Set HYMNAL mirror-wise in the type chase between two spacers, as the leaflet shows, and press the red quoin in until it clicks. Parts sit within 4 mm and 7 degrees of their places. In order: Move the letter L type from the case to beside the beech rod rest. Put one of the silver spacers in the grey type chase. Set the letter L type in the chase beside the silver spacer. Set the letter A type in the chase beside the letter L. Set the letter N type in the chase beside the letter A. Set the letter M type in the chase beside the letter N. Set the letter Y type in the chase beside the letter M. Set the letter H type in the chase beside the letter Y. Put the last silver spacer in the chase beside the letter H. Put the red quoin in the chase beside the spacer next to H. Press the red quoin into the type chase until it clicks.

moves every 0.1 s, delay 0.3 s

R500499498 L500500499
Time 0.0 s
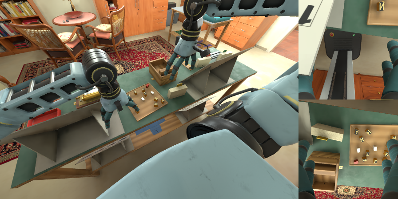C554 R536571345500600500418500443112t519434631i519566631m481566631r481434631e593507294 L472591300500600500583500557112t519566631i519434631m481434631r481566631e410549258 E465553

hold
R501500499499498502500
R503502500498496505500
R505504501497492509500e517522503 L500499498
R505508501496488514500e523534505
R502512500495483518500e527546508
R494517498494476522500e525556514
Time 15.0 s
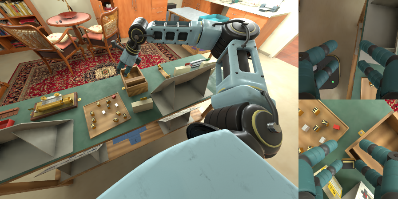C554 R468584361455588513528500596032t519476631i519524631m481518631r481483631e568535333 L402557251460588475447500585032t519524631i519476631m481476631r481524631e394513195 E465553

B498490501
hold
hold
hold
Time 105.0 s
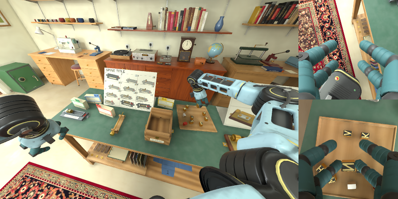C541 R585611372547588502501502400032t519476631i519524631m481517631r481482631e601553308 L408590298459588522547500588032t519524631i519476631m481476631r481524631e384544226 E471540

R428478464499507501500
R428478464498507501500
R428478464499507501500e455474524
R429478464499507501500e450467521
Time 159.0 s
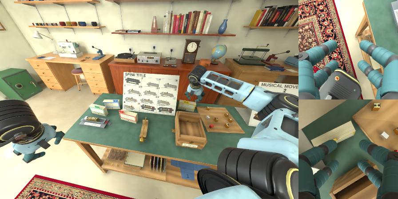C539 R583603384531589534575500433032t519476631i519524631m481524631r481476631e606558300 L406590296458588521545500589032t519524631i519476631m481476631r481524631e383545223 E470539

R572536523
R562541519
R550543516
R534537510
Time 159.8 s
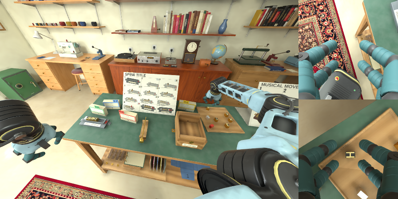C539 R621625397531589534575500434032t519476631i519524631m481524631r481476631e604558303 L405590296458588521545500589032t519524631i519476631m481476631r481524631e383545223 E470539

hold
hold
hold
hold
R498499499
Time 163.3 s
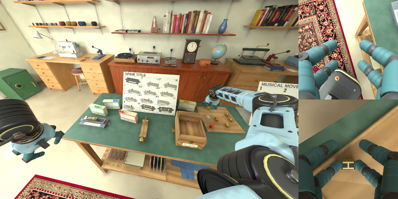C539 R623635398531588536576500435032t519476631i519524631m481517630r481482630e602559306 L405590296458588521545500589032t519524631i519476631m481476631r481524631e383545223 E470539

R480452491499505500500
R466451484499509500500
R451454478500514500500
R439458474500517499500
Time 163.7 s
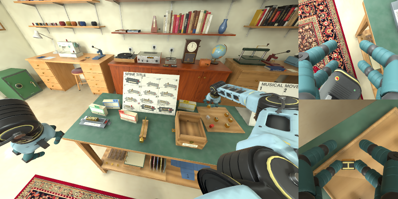C539 R621625397531588536575500434032t519476631i519524631m481517630r481482630e605559302 L405590296458588521545500589032t519524631i519476631m481476631r481524631e383545223 E470539

R431465470500519499500
R426472468499520500500
R424479467499521500500
R422483466499521500500
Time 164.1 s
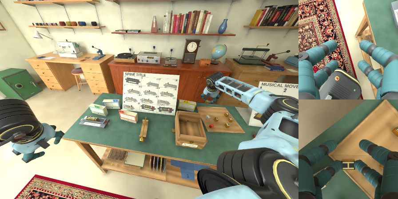C539 R606611391536588531565500424032t519476631i519524631m481517630r481483630e606558300 L405590296458588521545500589032t519524631i519476631m481476631r481524631e383545223 E470539

R421485465499521500500
R420486465499521500500e468479532
R420486465499522501500
R421486465499522500500
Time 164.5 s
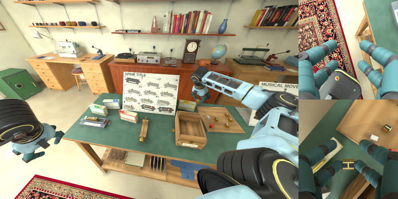C539 R582604381542588523547501411032t519476631i519524631m481517630r481483630e602555306 L406590296458588521545500589032t519524631i519476631m481476631r481524631e383545223 E470539

R421486464499522500500
R420488464499522500500
R419493464499521501500e441475528
R420498464498521501500e436473524
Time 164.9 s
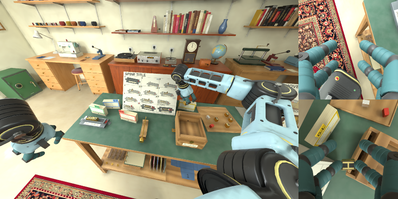C539 R557599370546588513525501403032t519476631i519524631m481517630r481483630e590548317 L406590296458588521545500589032t519524631i519476631m481476631r481524631e383545223 E470539

R422504466499521501500e435472518
R427508468499520501500e437481514
R441510473499517501500
R456510479499512501500
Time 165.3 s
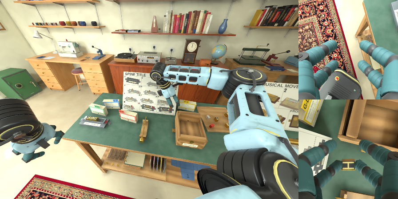C539 R532596359547588501502500400032t519476631i519524631m481517630r481483630e572541325 L406590296458588521545500589032t519524631i519476631m481476631r481524631e383544223 E470539

R475507487
R488504493500504501500
hold
hold
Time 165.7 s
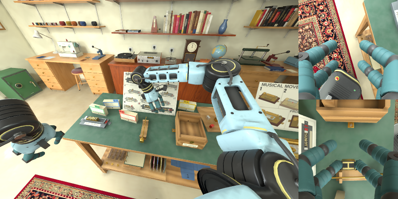C539 R514599351547588493485500401032t519476631i519524631m481517630r481483630e558539328 L406590296458588521545500589032t519524631i519476631m481476631r481524631e384545223 E470539

hold
hold
hold
hold
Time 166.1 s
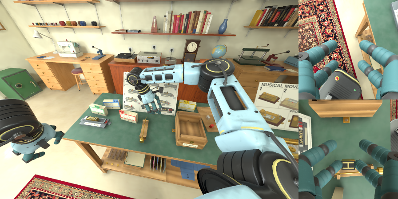C539 R512600350546588491482500402032t519476631i519524631m481517630r481483630e557539328 L406590296458588521545500589032t519524631i519476631m481476631r481524631e383545223 E470539

R501501499
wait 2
B502502500
B507508500
B514518500
B522527501
B529535501
B535542501
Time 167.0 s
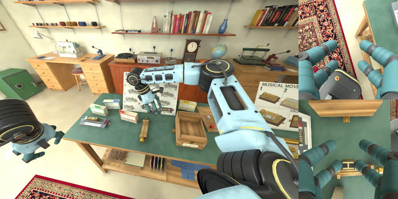C539 R511600351546588491482500402032t519476631i519524631m481517630r481483630e554539328 L405589296457588521545500589032t519524631i519476631m481476631r481524631e380545223 E470539

B540548501
B543552502
B544553502
R500500498 B543553501
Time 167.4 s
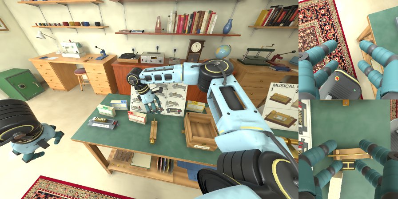C539 R511600351546588491482500402032t519476631i519524631m481517630r481483630e553539328 L405590296458588521545500589032t519524631i519476631m481476631r481524631e379545223 E470539

B542551501
B539548501
B534542502
B528535501
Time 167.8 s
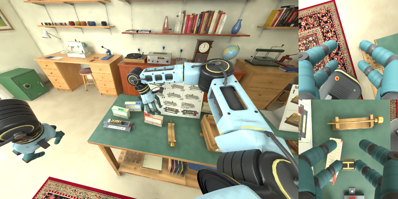C539 R512600350546588491482500402032t519476631i519524631m481517630r481483630e554539328 L406590296458588521545500589032t519524631i519476631m481476631r481524631e380545223 E470539

B522526501
B515517500
B507508500
hold
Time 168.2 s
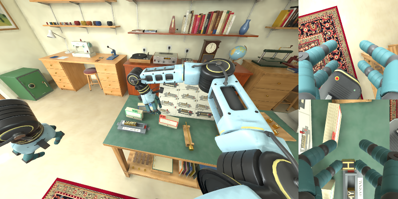C539 R513600350547588492482500402032t519476631i519524631m481517630r481483630e557539328 L406590295458588521545500589032t519524631i519476631m481476631r481524631e383545223 E470539

hold
hold
hold
hold
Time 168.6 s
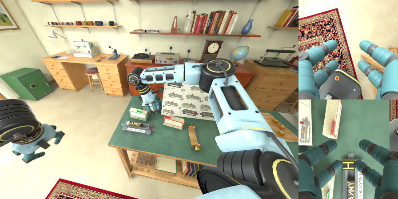C539 R512600350546588491482500402032t519476631i519524631m481517630r481483630e558539327 L406590295458588521545500589032t519524631i519476631m481476631r481524631e384545223 E470539

hold
hold
hold
R494507499
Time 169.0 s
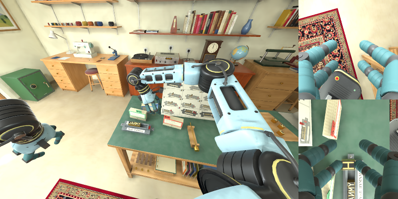C539 R512600350546588491482500402032t519476631i519524631m481517630r481483630e557539328 L406590296458588521545500589032t519524631i519476631m481476631r481524631e383545223 E470539

R486517500
R472532501
R461545502
R457554502
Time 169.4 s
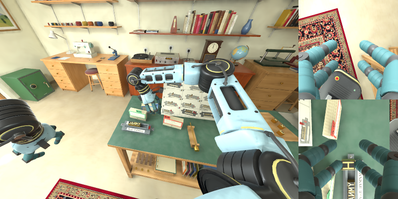C539 R511601350546588491482500402032t519476631i519524631m481517630r481483630e555540328 L406590296458588521545500589032t519524631i519476631m481476631r481524631e383545223 E470539

R460555501
R472546500501500501500
R484534500
R494520499
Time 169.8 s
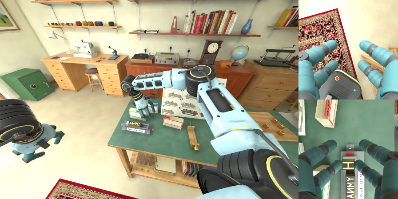C539 R500615351547588491482499402032t519476631i519524631m481517630r481483630e541548329 L406590296458588521545500589032t519524631i519476631m481476631r481524631e383545223 E470539

hold
R500504499
hold
hold
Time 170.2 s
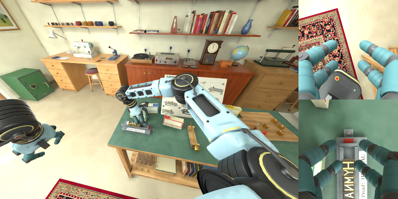C539 R494625351547588491482500402032t519476631i519524631m481517630r481483630e536553329 L406590296458588521545500589032t519524631i519476631m481476631r481524631e383545223 E470539

hold
R500504499
R500508499
R500513499
R500517499
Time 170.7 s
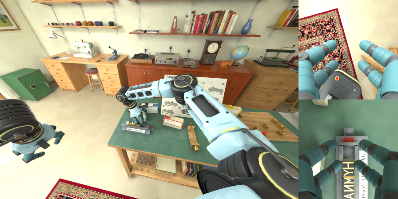C539 R494626352546588491482500402032t519476631i519524631m481517630r481483630e536553329 L406590296458588521545500589032t519524631i519476631m481476631r481524631e383545223 E470539

R499517500
R499514500
R498509500
R499506499
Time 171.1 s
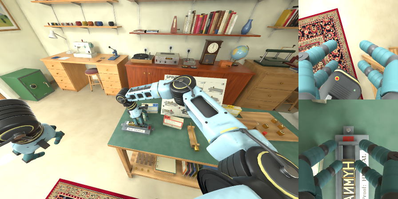C539 R494630351546588491482500402032t519476631i519524631m481517630r481483630e534555329 L406590296458588521545500589032t519524631i519476631m481476631r481524631e383545223 E470539

R499503499
hold
hold
hold
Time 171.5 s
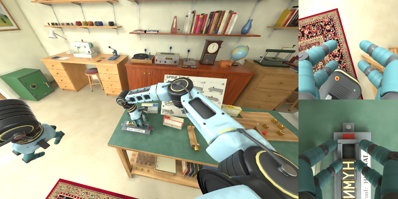C539 R493633352546588491482500402032t519476631i519524631m481518630r481483630e533557328 L406590296458588521545500589032t519524631i519476631m481476631r481524631e383545223 E470539

Rm500507500r500493500
Rm500509500r500491500
Rm500508499r500492499
Rm500506500r500494500
Rm500500501r500500501
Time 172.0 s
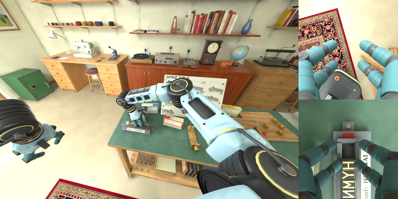C539 R493633352546588491482500402032t519476631i519524631m481521630r481479630e533557328 L406590296458588521545500589032t519524631i519476631m481476631r481524631e383545223 E470539

Rm500498501r500502501
Rm500497501r500503501
hold
hold
Rm500499500
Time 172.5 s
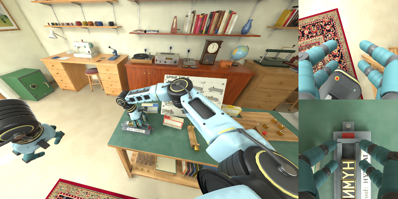C539 R493633352546588491482500402032t519476631i519524631m481525631r481476630e533557328 L406590296458588521545500589032t519524631i519476631m481476631r481524631e383545223 E470539

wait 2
R501495500m500501500r500499500
R501487499
R503474498500496500500
R506462496500491500500
R512452493500481500500
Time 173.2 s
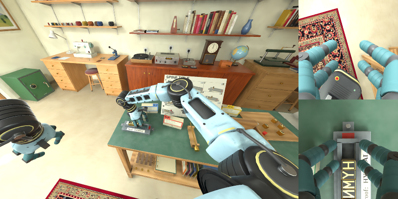C539 R493632352546588491482500402032t519476631i519524631m481523631r481477631e533556328 L406590296458588521545500589032t519524631i519476631m481476631r481524631e383545223 E470539

R518446491500473500500
R522445489500466499500e535459497
R523447488500464499500e536463495
R519457489499469499500
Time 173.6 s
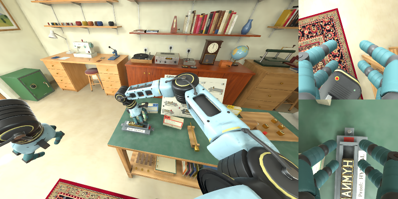C539 R495620351546589497494500400032t519476631i519524631m481524631r481476631e540547329 L406590296458588521545500589032t519524631i519476631m481476631r481524631e383545223 E470539

R514468491499477499500
R509481495499487499500
hold
hold
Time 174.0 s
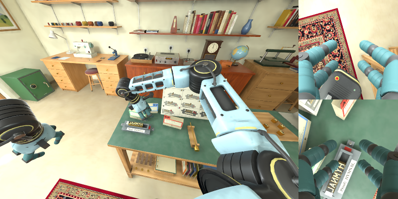C539 R501604348544589515530501405032t519476631i519524631m481524631r481476631e551537328 L406590296458588521545500589032t519524631i519476631m481476631r481524631e383545223 E470539

hold
hold
B498497496
B493487484
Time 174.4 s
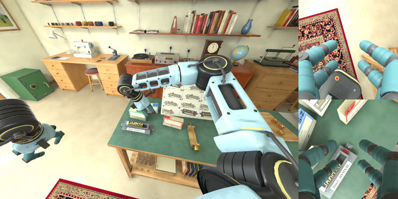C539 R502600347543588518538500408032t519476631i519524631m481524631r481476631e553536327 L406590296458588521545500589032t519524631i519476631m481476631r481524631e383545223 E470539

B485473468
B477460453
B471452444
B470450440
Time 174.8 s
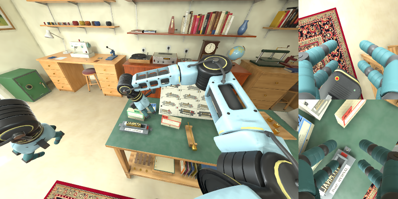C539 R504600347544588518538500407032t519476631i519524631m481524631r481476631e556536328 L407591296459589521545500589032t519524631i519476631m481476631r481524631e387545223 E470539

B471452443
B476460451
B483471465
B492486482
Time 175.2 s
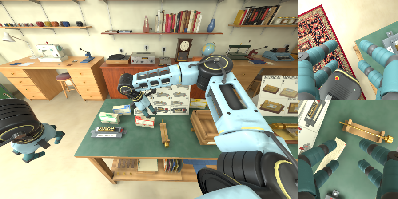C540 R502600347543589518538500407032t519476631i519524631m481524631r481476631e551536326 L405589295457588521545501589032t519524631i519476631m481476631r481524631e382545222 E470539

hold
hold
hold
hold
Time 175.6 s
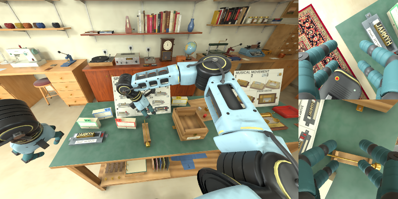C539 R501600347543589518538500407032t519476631i519524631m481524631r481476631e550536327 L405590296458588521545501589032t519524631i519476631m481476631r481524631e381545222 E470539

hold
hold
hold
hold
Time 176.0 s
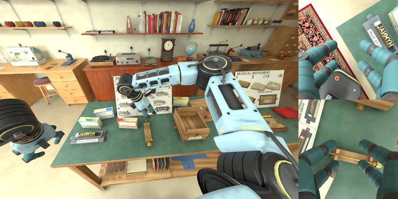C539 R503600347543588518538500407032t519476631i519524631m481524631r481476631e553536327 L406590296458588521545500589032t519524631i519476631m481476631r481524631e383545223 E470539

R508500504
R519500510
R538500522
R553500531
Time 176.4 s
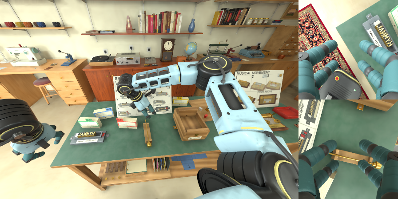C539 R503600347544588518538500407032t519476631i519524631m481524631r481476631e554536327 L406590296458588521545500589032t519524631i519476631m481476631r481524631e384545223 E470539

R565499539
R571499543
R574499545e550509485
R576499546e545510484
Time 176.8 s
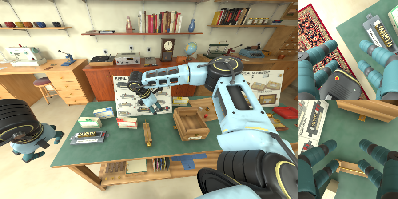C539 R517600356543589517538500407032t519476631i519524631m481524631r481476631e566538326 L406590296458588521545500589032t519524631i519476631m481476631r481524631e383545223 E470539

R576499546501499499500e539510484
R576499546e533510485
R576499546
R576499545
